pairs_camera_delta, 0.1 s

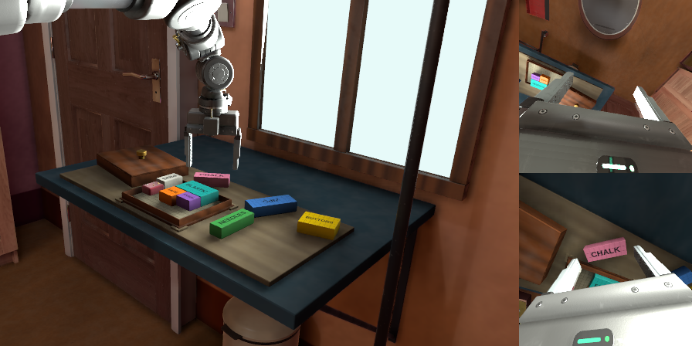R -110 -25 1051, -6 94 34, 100 6 -1, 97. L -519 -239 779, -5 94 34, -90 -19 38, 110. Camera 407, 5 -94 -34

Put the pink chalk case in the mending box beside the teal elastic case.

R: position x=+0 y=+4 z=+2 rotation rx=+0.0 ry=+0.1 rz=+0.0 | L: position x=+0 y=+0 z=+0 rotation rx=+0.0 ry=-0.1 rz=+0.0
